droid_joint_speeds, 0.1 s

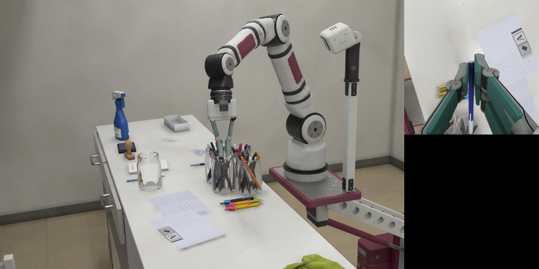R joints -8 18 32 91 2 59 141, 717 340 223, 8 29 -95, 97 -23 1, 7. Torso joints 377. Camera 1151 1737 727, -24 -92 -30, -96 27 -5

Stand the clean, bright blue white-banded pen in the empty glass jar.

[0.64, -0.28, -0.04, 0.17, 0.65, -0.20, -0.69, 1.00, 0.000]
